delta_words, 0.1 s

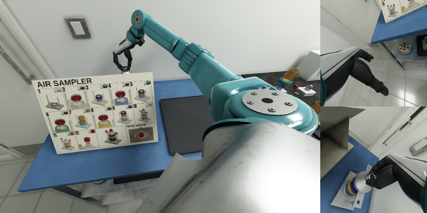R -179 315 580, -2 100 -1, -100 -2 2, 17, tips 16 30 125, 21 61 125, 4 62 125. L -353 469 -57, 5 100 -4, 79 -6 -61, 96, tips 15 12 123, 21 -106 124, 4 -106 125. Base. Head -53 46. Camera 1361, 0 72 70, 100 0 0

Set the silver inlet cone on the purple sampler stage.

R down 8 cw 1 tipleft 1 close 15t503521494i499487495m500494498 L right 0 B500500500
